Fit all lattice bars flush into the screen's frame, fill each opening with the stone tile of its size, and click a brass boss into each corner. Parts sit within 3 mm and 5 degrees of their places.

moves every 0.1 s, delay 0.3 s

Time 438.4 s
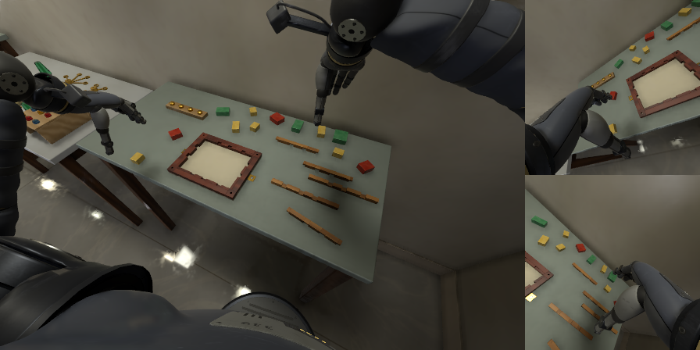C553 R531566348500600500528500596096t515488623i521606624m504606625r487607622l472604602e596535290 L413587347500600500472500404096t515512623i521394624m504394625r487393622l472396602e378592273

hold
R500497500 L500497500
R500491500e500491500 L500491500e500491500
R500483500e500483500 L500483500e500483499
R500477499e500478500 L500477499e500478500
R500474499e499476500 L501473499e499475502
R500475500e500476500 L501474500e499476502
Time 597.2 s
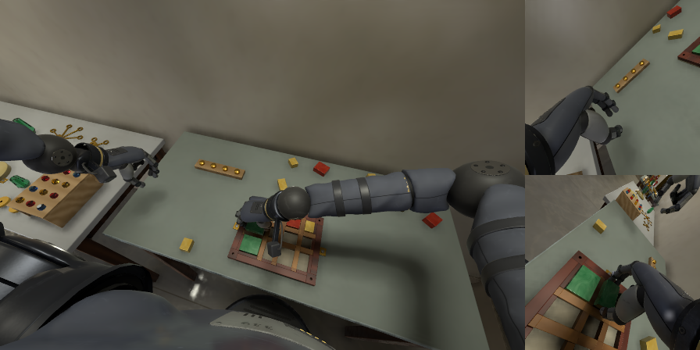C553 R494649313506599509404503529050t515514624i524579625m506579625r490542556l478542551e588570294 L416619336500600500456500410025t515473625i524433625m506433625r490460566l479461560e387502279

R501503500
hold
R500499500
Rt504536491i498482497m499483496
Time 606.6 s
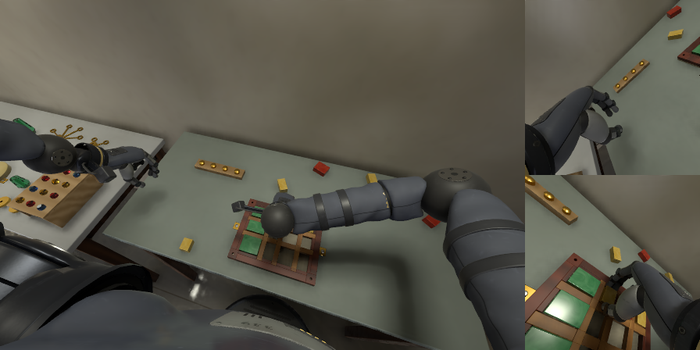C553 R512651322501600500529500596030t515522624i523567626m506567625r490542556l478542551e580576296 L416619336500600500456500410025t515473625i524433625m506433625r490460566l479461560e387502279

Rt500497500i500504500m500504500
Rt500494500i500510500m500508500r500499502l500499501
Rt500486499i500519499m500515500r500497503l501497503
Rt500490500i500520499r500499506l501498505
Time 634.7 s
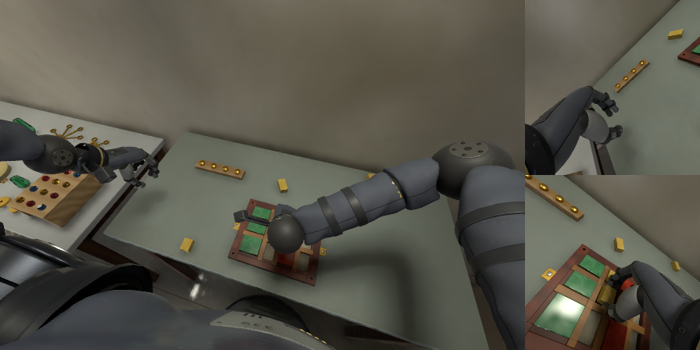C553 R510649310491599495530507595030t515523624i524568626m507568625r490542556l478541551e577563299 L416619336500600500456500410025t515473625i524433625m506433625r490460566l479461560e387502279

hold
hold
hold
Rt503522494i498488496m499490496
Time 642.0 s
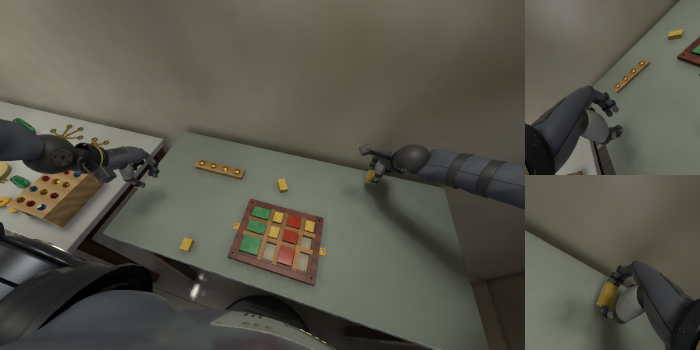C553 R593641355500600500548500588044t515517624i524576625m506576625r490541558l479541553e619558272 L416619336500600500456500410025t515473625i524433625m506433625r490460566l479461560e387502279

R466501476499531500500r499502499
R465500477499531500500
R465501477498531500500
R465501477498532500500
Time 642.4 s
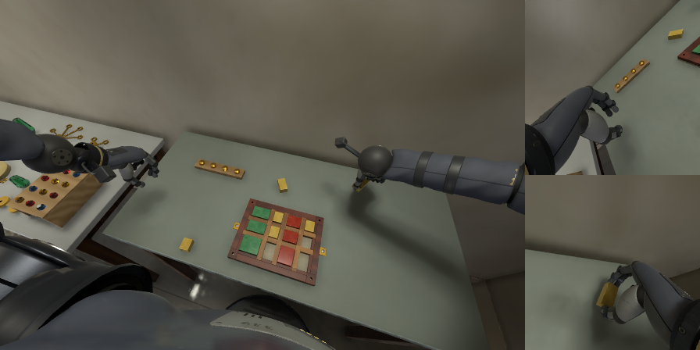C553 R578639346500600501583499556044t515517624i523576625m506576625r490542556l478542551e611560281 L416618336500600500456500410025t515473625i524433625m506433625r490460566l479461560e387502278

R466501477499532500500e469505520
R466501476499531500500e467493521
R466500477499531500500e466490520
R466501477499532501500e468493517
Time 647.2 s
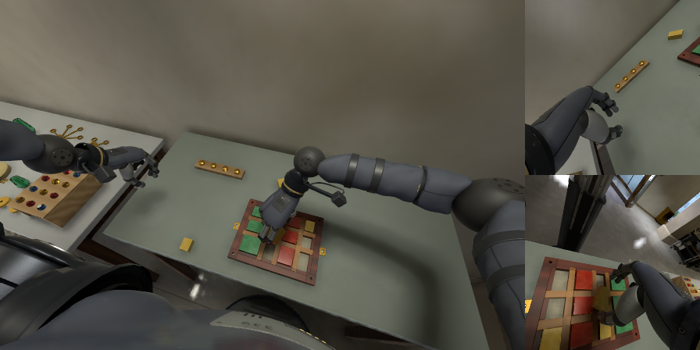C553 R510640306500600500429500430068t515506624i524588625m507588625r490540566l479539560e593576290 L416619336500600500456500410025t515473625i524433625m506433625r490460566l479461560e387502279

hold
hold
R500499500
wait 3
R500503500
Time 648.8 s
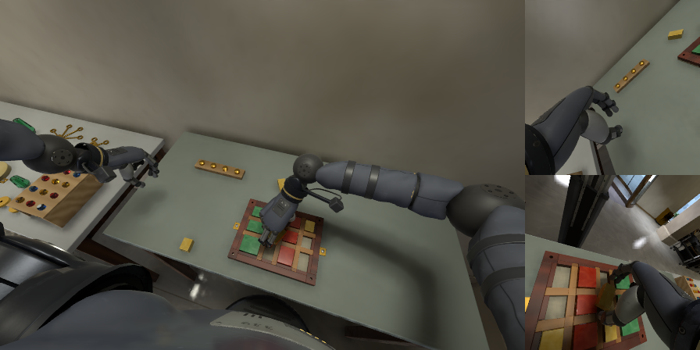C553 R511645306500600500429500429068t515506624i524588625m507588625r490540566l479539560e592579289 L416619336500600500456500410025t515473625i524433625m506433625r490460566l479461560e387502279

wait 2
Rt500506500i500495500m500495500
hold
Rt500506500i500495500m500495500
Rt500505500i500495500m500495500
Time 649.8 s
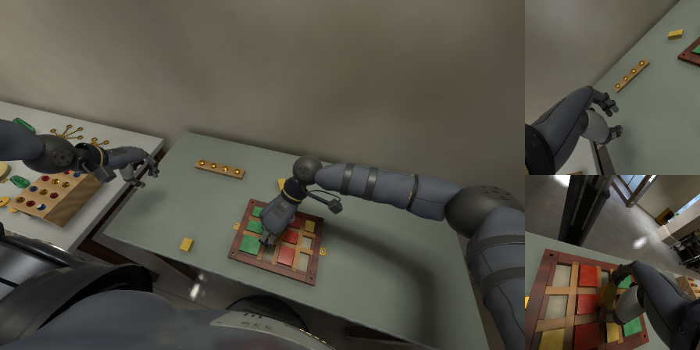C553 R511647306500600500429500429053t515513624i524581625m507581626r490540566l479539560e592580289 L416619336500600500456500410025t515473625i524433625m506433625r490460566l479461560e387502279

Ri500499500m500498499
Rt501511499i499496500m500495499r500500498l500501498
Rt501520497i499492499m499492498r500500497l501500497
Rt501522496i499490498m499490497l501500497
Rt501523496i499488498m499488497r500500497l501501497
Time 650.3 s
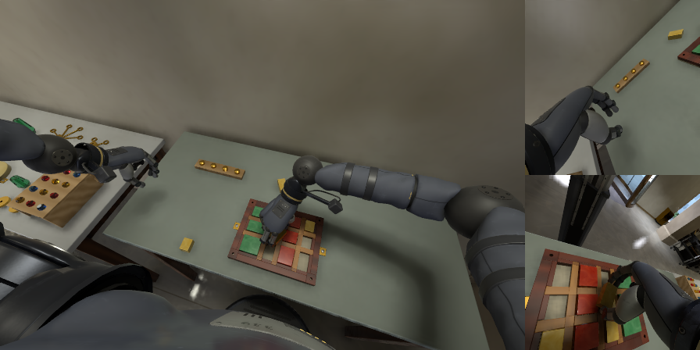C553 R511646306500600500429500429047t515515624i524577625m507577625r490540566l479539560e592580289 L416619336500600500456500410025t515473625i524433625m506433625r490460566l479461560e387502279

Rm500488497r500500497l501500497
Rl500500498
Rt502523495r500500497l500500498
hold
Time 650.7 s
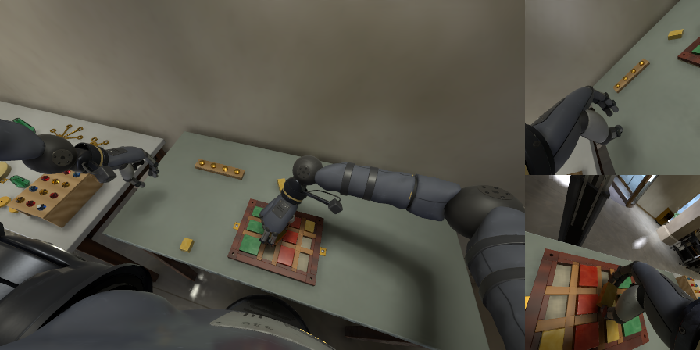C553 R511647306500600500429500429044t515517624i524576625m506576625r490540562l479540556e592580289 L416619336500600500456500410025t515473625i524433625m506433625r490460566l479461560e387502279

Rr500501497l500501498
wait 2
Rr500501499l500501499
hold
R500498500
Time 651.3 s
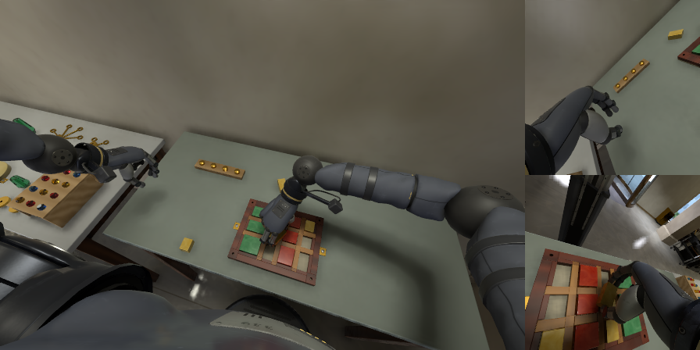C553 R511646306500600500429500429044t515517624i524576625m506576625r490541557l478541552e592580289 L416619336500600500456500410025t515473625i524433625m506433625r490460566l479461560e387502279

R500495500r500501499l500501499
R500488500
R500480500
R500475499
R500475499
R500481500
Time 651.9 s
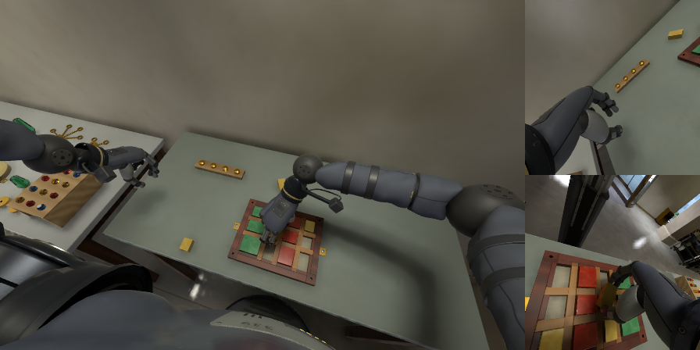C553 R511643306499600500429500429044t515517624i524576625m506576625r490542556l478542551e593577290 L416619336500600500456500410025t515473625i524433625m506433625r490460566l479461560e387502279

R500491500
hold
hold
hold
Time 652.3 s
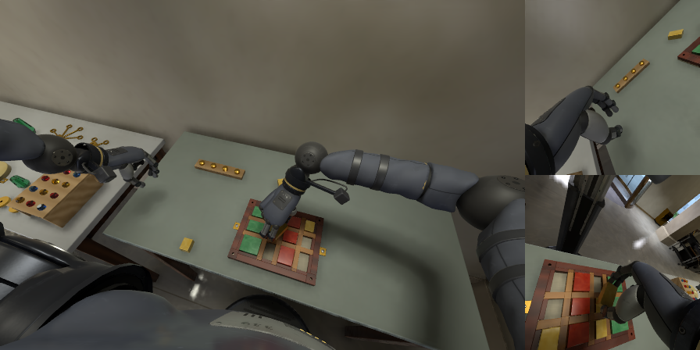C553 R511634306500600500429500429044t515517624i524576625m506576625r490542556l478542551e594573290 L416619336500600500456500410025t515473625i524433625m506433625r490460566l479461560e387502279

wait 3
R500500500
hold
hold
R496504492500492500500
R491509485500484500500
R487514480500477500500
R486518479500473500500
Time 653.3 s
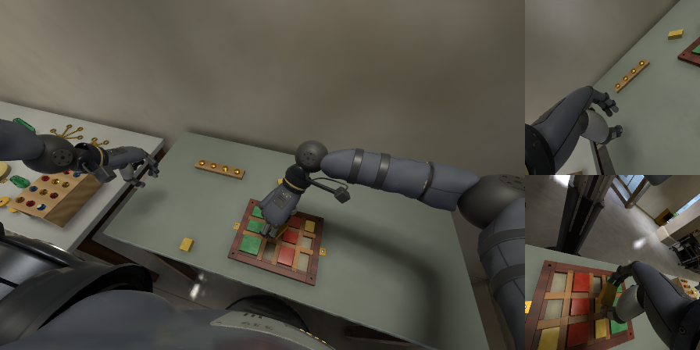C553 R510634305500600500430500429044t515517624i524576625m506576625r490542556l478542551e593574291 L416619336500600500456500410025t515473625i524433625m506433625r490460566l479461560e387502279

R490522484500476500500
R495522491500482500500
R499514496500490500500
R500504499
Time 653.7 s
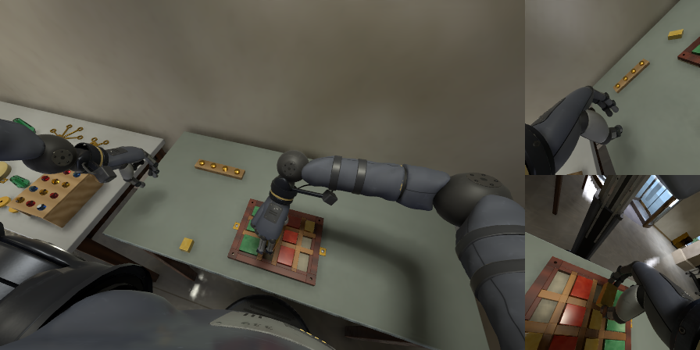C553 R505641297499600500459500409044t515517624i524576625m506576625r490542556l478542551e582578294 L416619336500600500456500410025t515473625i524433625m506433625r490460566l479461560e387502279

hold
hold
hold
hold
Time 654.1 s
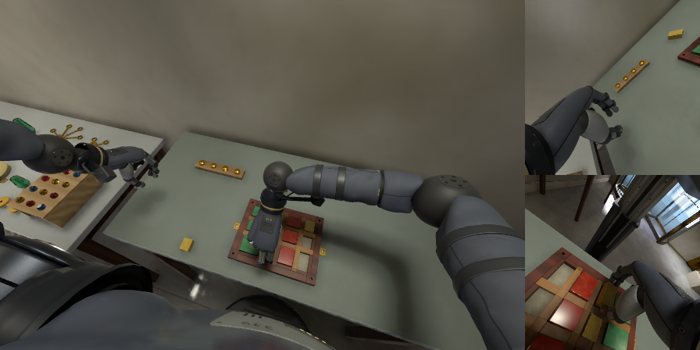C553 R504646295499600500471500404044t515517624i524576625m506576625r490542556l478542551e579580295 L416619336500600500456500410025t515473625i524433625m506433625r490460566l479461560e387502279

R501502500505499504500
R502504499509498508500
R503505499507499506500
R502504499
R501503497
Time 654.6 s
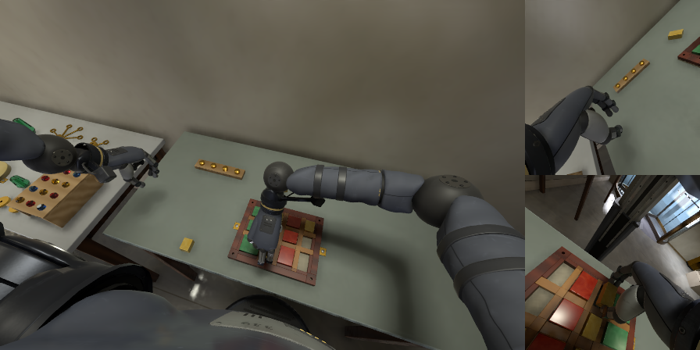C553 R504647296496600505472503404044t515517624i524576625m506576625r490542556l478542551e583580293 L416619336500600500456500410025t515473625i524433625m506433625r490460566l479461560e387502279

R501501496
R501501497
R500503500498500499500
R499506502494500495500
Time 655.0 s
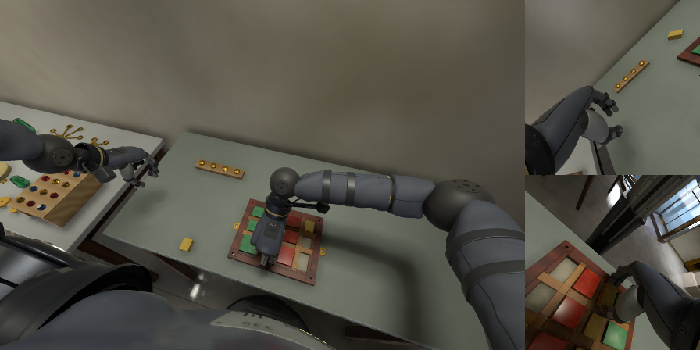C553 R505648295492599509472506404044t515517624i524576625m506576625r490542556l478542551e584580293 L416619336500600500456500410025t515473625i524433625m506433625r490460566l479461560e387502279

R497507504491500492500
R497505503494500494500
R499502501
hold
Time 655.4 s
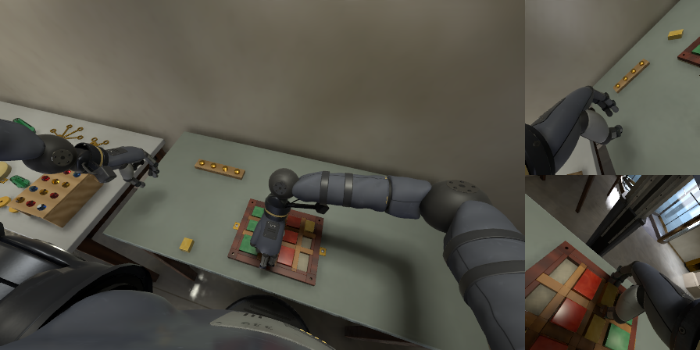C553 R505650295497600503472502404044t515517624i523576625m506576625r490542556l478542551e579582294 L416619336500600500456500410025t515473625i524433625m506433625r490460566l479461560e387502279

Rt500523495
hold
hold
hold
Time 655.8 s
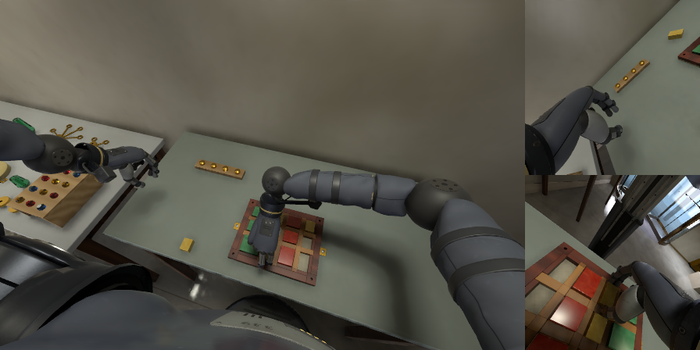C553 R504651295500600499472499404044t515517624i524576625m506576625r490542556l478542551e578582294 L416619336500600500456500410025t515473625i524433625m506433625r490460566l479461560e387502279

R500499501
hold
hold
hold
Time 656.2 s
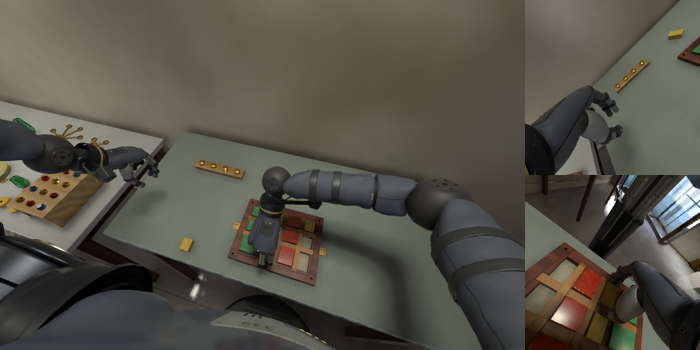C553 R504651296500600499472500404044t514517624i524576625m506576625r490542556l478542551e578582294 L416619336500600500456500410025t515473625i524433625m506433625r490460566l479461560e387502279

hold
Rt501511498i500494499m500494499 Lt500508500i500492500m500492500
Rt499500500i500499500m500499500 Lt500512500i500489500m500488500
Rt500499500i500502500m500501500
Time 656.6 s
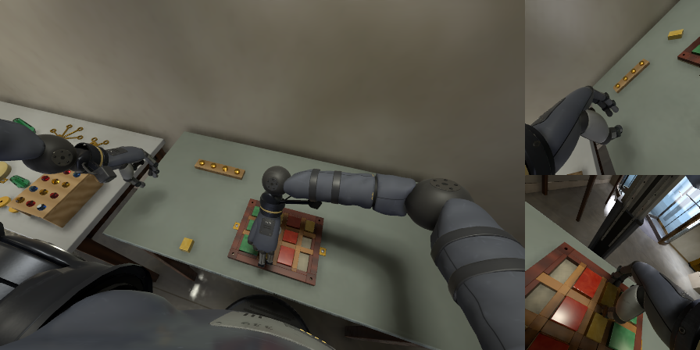C553 R504651296500600499472500404044t514517624i524576625m506576625r490542556l478542551e578582294 L416619336500600500456500410025t515473625i524433625m506433625r490460566l479461560e387502279

Rt500498500i500503500m500503500
Rt500497500i500504500m500504500
hold
Rt500497500r500499501l500499501
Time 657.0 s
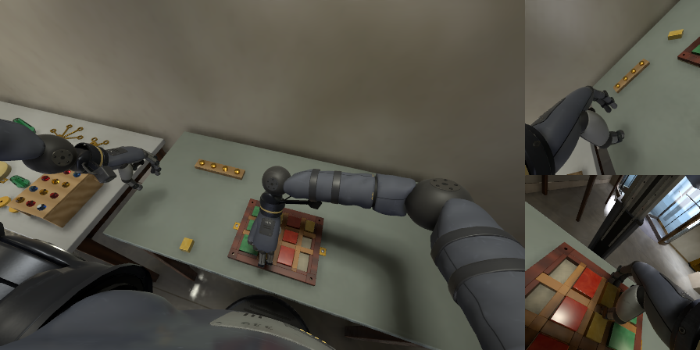C553 R504651296500600500472500404049t514515624i524578626m506578626r490542556l478542551e578582294 L416619336500600500456500410047t515484625i524422625m506422625r490460566l479461560e387502279

hold
Rt500497500
Rr500500501
R500496500t500497500
R500490500t500496500
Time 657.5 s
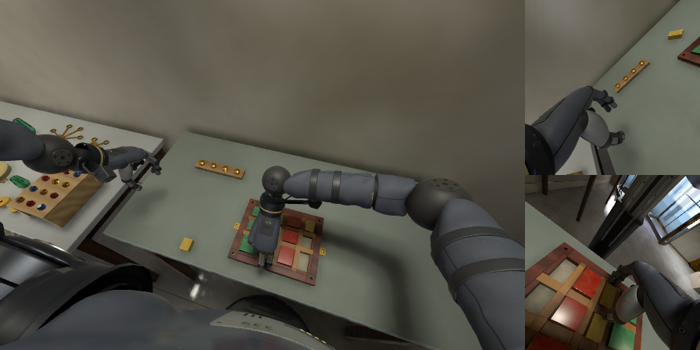C553 R504651296500600500472500404053t514513624i524581626m506581626r490541557l478541552e578582295 L416619336500600500456500410048t515485625i524422625m506422625r490460566l479461560e387502279

R503482500501503500500t500498500
R507474498501507500500t500501500r500499504l501500501
R518473496500514500500t501502500l501498505 L503502496500504500500
R534478494499524500500 L508506489500510500500
R541485493500527500500r500500502l500499503 L511509484500515500500
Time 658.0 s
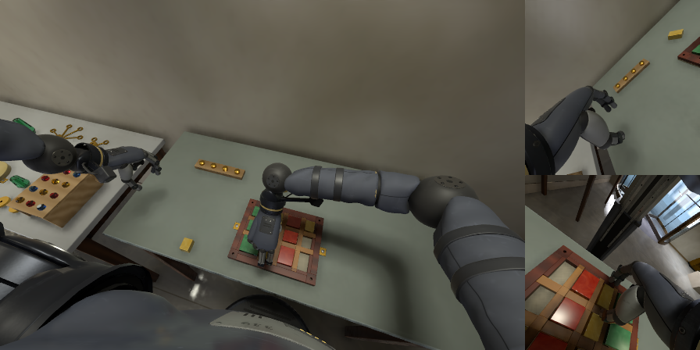C553 R505645296500600501469501405056t514510624i524581626m506581626r490541558l478541552e582578294 L416619336500600500456500410048t515485625i524422625m506422625r490460566l479461560e387502279

R538490492500524501500t500501500r500500502l500500503 L512510482500518500500e463543464
R533493493500522500500 L513511481500519500500e468545467
R535494494499524500500r500500502 L515513479500522500500e478541477
R542493494499527500500r500500502l501500501 L518516476500526500500e485536487
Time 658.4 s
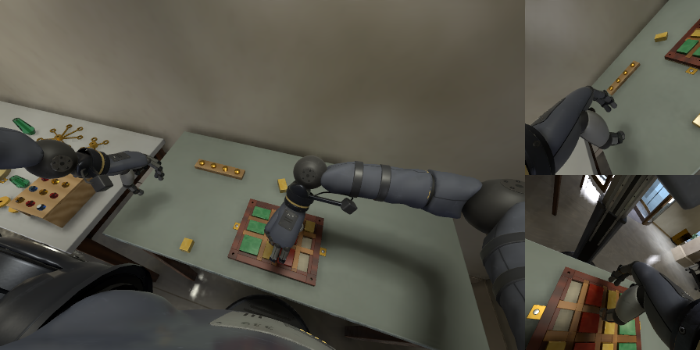C553 R519637293500600501440501420054t515512624i524581626m506581626r490541562l478539557e604573284 L419622331500600500442500418048t515485625i524422625m506421625r490460566l479461560e375514268

R548493492500530500500 L522517473500529500500e489532494
R550493491500531500500r500500502 L523517471500530500500
R550492490500531500500 L521518471500530500500
R549492491500531500500 L519520472500530500500
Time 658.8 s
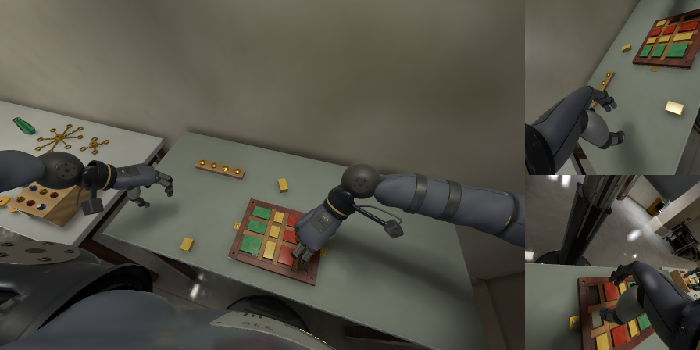C553 R536633290500600500414500449054t515512624i524581626m506581626r490540565l479539559e624569263 L426628321501600500417500444048t515485625i524422625m506421625r490460566l479461560e368530262

R548492492500531500500 L518521473500529500500
R548492492500531500500 L518522474500529500500
R549493491499531500500 L516522479500526500500
R549493491499531500500 L510523486500520500500
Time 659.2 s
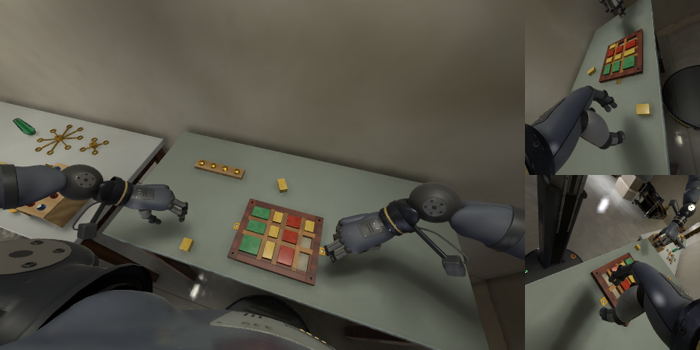C553 R557630287500600501400500494054t515512624i524581626m506581626r490540566l479539559e636562234 L435637309500600500401500485048t515485625i524422625m506421625r490460566l479461560e367540267

R549492492500531499500 L505518492500513500500
R548492492500531499500
R548492491500531500500 L500501500500501500500
R549492491500531500500
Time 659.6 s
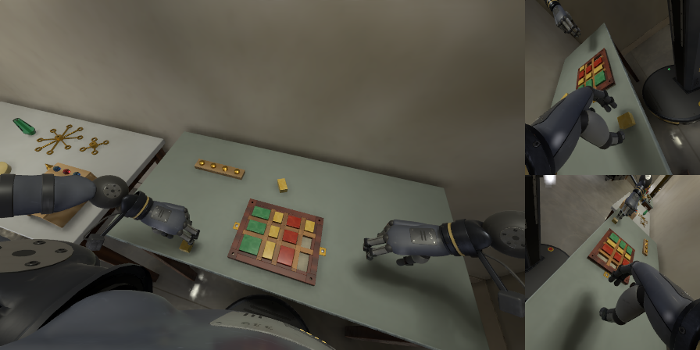C553 R578627283499600500408499540054t515512624i524581626m506581626r490540566l479539559e636555206 L441646301500600500402500520048t515485625i524422625m506421625r490460566l479461560e367550274

R549493491500531500500e485491462
R548493492500531500500e485493467
R547492492500530499500e486492474
R545493492499528499500e488494478
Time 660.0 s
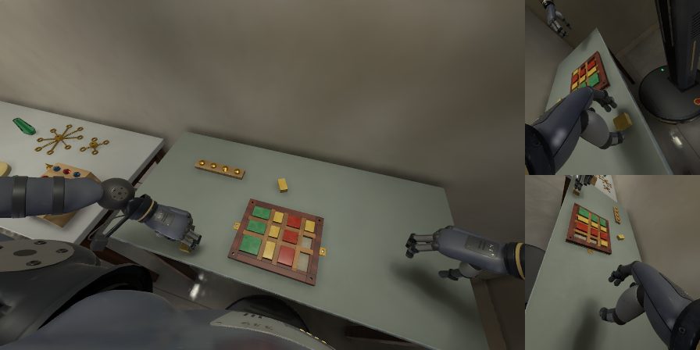C553 R600623280500600500437499577054t515512624i524581626m506581626r490540566l479539559e630549187 L441647301500600500403500523048t515485625i524422625m506421625r490460566l479461560e367550275

R539494493499525500500e491495486
R533494495500521500500e493495489
R523496496500514499500
R510499498500506499500
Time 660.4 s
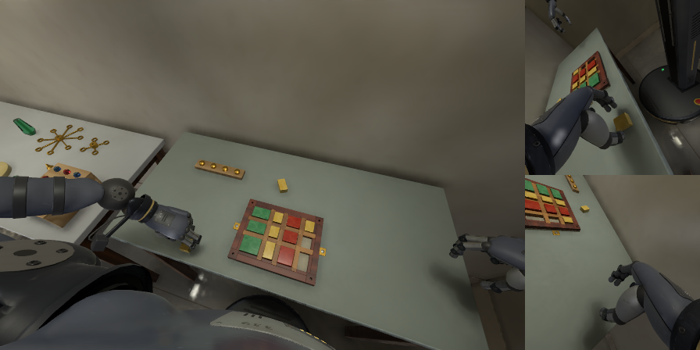C553 R620620276500600500476500597054t515512624i524581626m506581626r490540566l479539559e625547178 L441647300500600500403500523048t515485625i524422625m506421625r490460566l479461560e367550275

hold
R500500500500500500500
hold
hold
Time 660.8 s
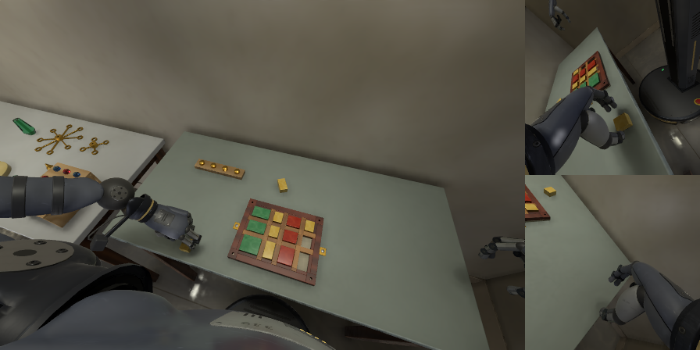C553 R627619275500600500493500600054t515512624i524581626m506581626r490540566l479539559e624546176 L441647301500600500403500523048t515485625i524422625m506421625r490460566l479461560e367550274

L500508500500499500500t500493500i500505500m500505500
L501516501500498500500
L501516501i500505500m500505500
L500511500t500495500i500505500m500505500
L500505500t500496500i500505500m500505500
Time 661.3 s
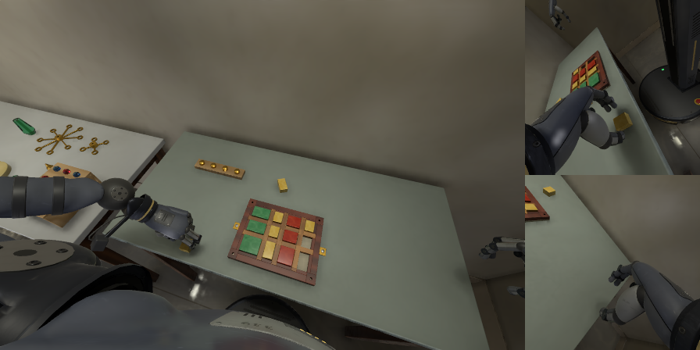C553 R628619275500600500493500600054t515512624i524581626m506581626r490540566l479539559e624546176 L441649301500600500402500522043t515482625i524424625m506424625r490460566l479461560e368552276

Lt500496500i500505500m500505500
L500500500t500495500i500505500m500505500
Lt500495500i500505500m500505500
Lt500499500i499500500m500501500
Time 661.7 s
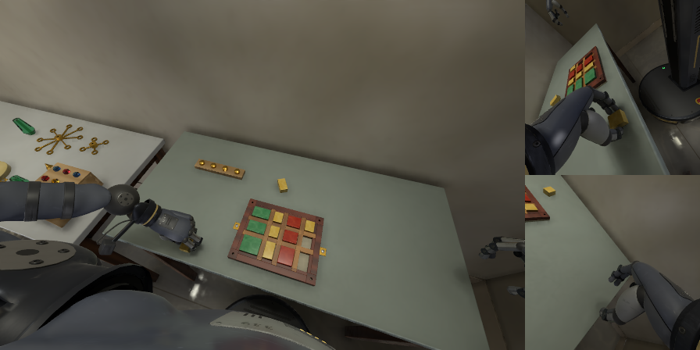C553 R628619275500600500493500600054t515512624i524581626m506581626r490540566l479539559e624546176 L441653301500600500402500521030t515476625i524431625m506430625r490460566l479461560e368554277

Lt501489497i499504499m500505498r500500499l500500499
Lt502478493i498509497m500509496r500500497l501500497
Lt503471489i498514495m499513494
Lt502473490r500500497
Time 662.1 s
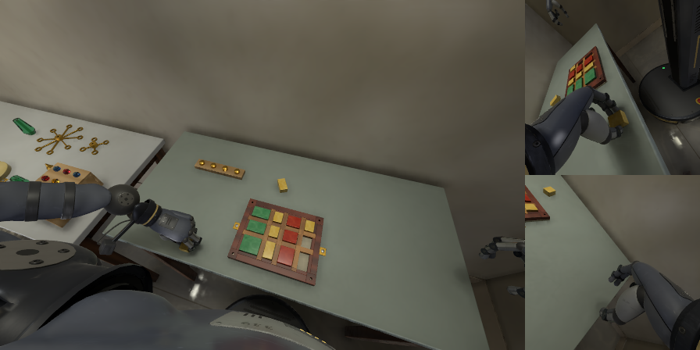C553 R627619275500600500493500600054t515512624i524581626m506581626r490540566l479539559e624546176 L441653301500600500402500521027t515474625i524433626m506433626r490460566l479461560e368554277

L500499500t502473490i499515496m499514495r500500497l501500497
L500493500m500514495
L501485500r500500497
L507477500r500500497l500500498
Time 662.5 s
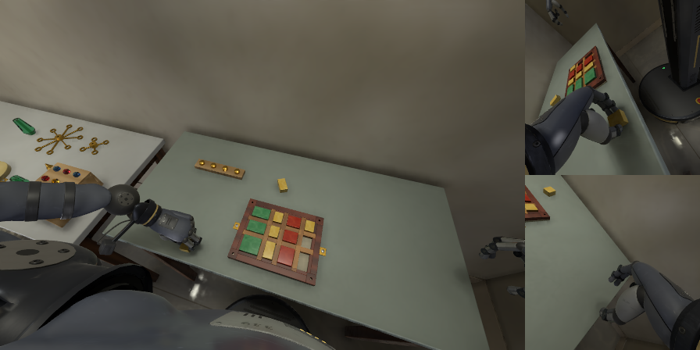C553 R627619275500600500493500600054t515512624i524581626m506581626r490540566l479539559e624546176 L441654301500600500402500521023t515472624i523434625m506434625r491460562l479461557e368554277

R500500500 L516472500
L532476500500501500500
L547483501r499499498l500499499
L556491501500502500500
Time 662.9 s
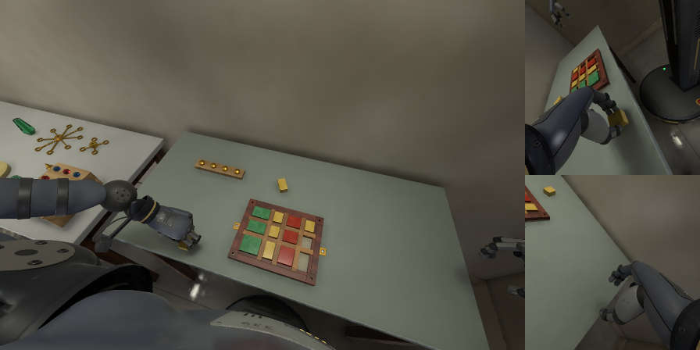C553 R628619275500600500493500600054t515512624i524581626m506581626r490540566l479539559e624546176 L443646301500600500402500521023t515472624i524434625m506433625r491460559l479461553e368550275

L559496502
L560499501500501500500r500499499l500499499
L559499501500501500500e537547540
L559499501e544542539
